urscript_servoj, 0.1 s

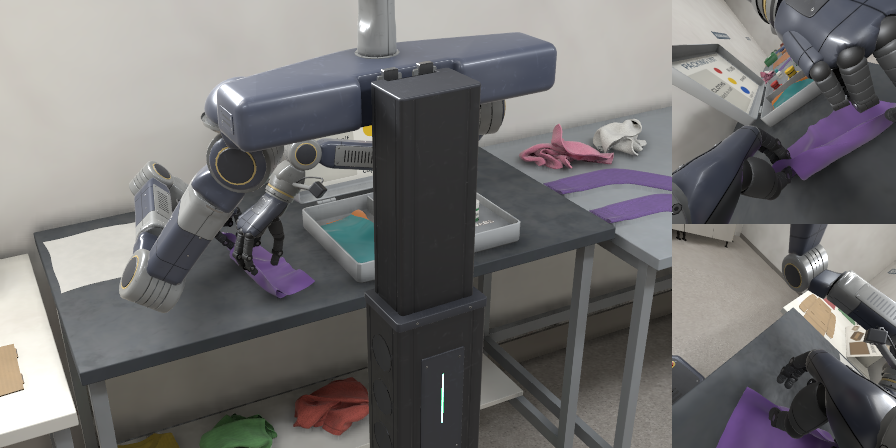R joints 14 49 -83 99 62 -66 -21, 312 117 68, 0 0 -100, -13 99 0, 35, tips 15 22 124, 24 72 126, 7 72 125, -10 40 66, -22 39 60. L joints 52 39 -66 82 81 -80 -71, 466 130 44, 3 -20 -98, -11 97 -20, 0, tips 15 -45 122, 23 -57 125, 6 -58 123, -11 -43 56, -22 -42 51. Torso joints 636. Base. Camera -1145 629 924, 81 -38 -45, -44 -90 -3
servoj([0.2415, 0.8496, -1.4478, 1.7202, 1.0776, -1.1533, -0.3618]) # right
rq_move(162) # right
set_thumb([0.015, 0.022, 0.124]) # right
set_index([0.024, 0.072, 0.126]) # right
set_middle([0.007, 0.072, 0.125]) # right
set_ring([-0.010, 0.040, 0.066]) # right
set_little([-0.022, 0.039, 0.060]) # right
servoj([0.9127, 0.6786, -1.1591, 1.4244, 1.4156, -1.3948, -1.2314]) # left
rq_move(255) # left
set_thumb([0.015, -0.045, 0.122]) # left
set_index([0.023, -0.057, 0.125]) # left
set_middle([0.006, -0.058, 0.123]) # left
set_ring([-0.011, -0.043, 0.056]) # left
set_little([-0.022, -0.042, 0.051]) # left
set_torso([0.636])
set_base([0.000, 0.000, 0.0000])

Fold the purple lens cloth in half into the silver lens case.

servoj([0.2429, 0.8470, -1.4503, 1.7191, 1.0750, -1.1519, -0.3631]) # right
set_middle([0.006, 0.072, 0.125]) # right
set_little([-0.021, 0.039, 0.060]) # right
rq_move(254) # left
set_thumb([0.017, -0.055, 0.118]) # left
set_index([0.022, -0.048, 0.122]) # left
set_middle([0.006, -0.055, 0.122]) # left
set_little([-0.021, -0.041, 0.051]) # left
set_base([0.000, 0.000, -0.0005])
